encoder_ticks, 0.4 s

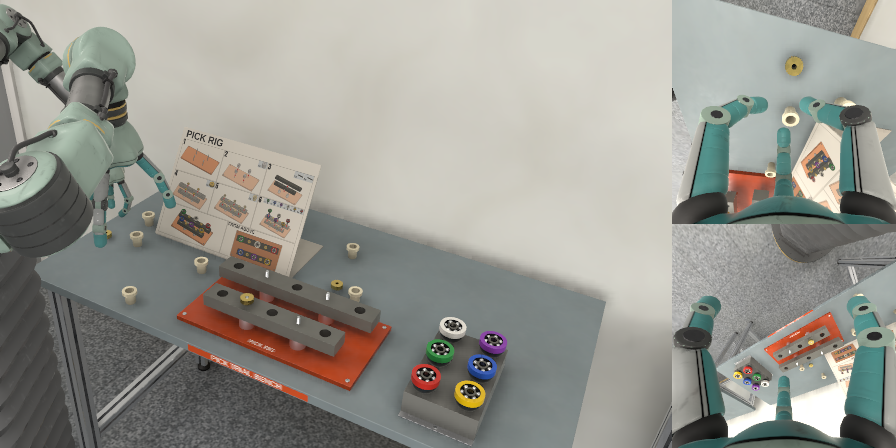R joints 103 11 -75 106 -119 129 142, 382 14 446, 0 0 -100, 0 100 0, 142, tips 0 -82 147, 71 41 147, -71 41 147. L joints 60 107 -109 111 -114 49 101, 155 581 104, 0 0 -100, -28 96 0, 42, tips 0 29 146, 25 -15 146, -25 -15 146. Torso joints 494. Base. Camera 705 -855 971, 2 86 -52, 100 2 6
3224,2174,1200,3254,699,3520,3668,142,0,-82,147,71,41,147,-71,41,147,2727,3266,811,3314,754,2607,3195,42,0,29,146,25,-15,146,-25,-15,146,494,0,0,2048

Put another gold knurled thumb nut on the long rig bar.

3224,2175,1199,3254,699,3520,3667,142,0,-82,147,71,41,147,-71,41,147,2738,3229,685,3214,837,2463,3272,42,0,29,146,25,-15,146,-25,-15,146,494,0,0,2048
